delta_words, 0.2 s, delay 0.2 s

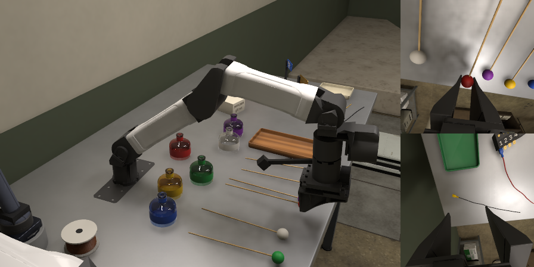R -124 494 203, -6 100 3, 41 0 91, 75. L 236 574 735, 11 99 6, 38 -10 92, 24. Camera 608, 0 47 88, 100 0 0

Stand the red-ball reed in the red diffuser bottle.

L left 21 up 91 away 11 tipaway 1 cw 1 tipright 8 close 1
